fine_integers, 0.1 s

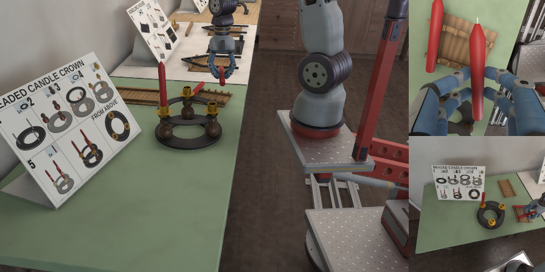R 588 -274 119, 0 7 -100, -100 4 0, 15, tips 18 -14 146, 18 17 146, -18 17 146, -18 -15 146. Base. Camera 723 1045 644, -4 -85 -52, -100 5 0
58832,-27365,11897,-21439,22211,797,1545,1848,-1435,14622,1842,1710,14634,-1842,1659,14649,-1842,-1505,14605,0,0,0

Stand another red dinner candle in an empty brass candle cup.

59377,-26628,13595,-23926,19607,887,75,1842,-148,14069,1842,-333,13781,-1842,-370,13790,-1842,375,13805,-1,-7,-3
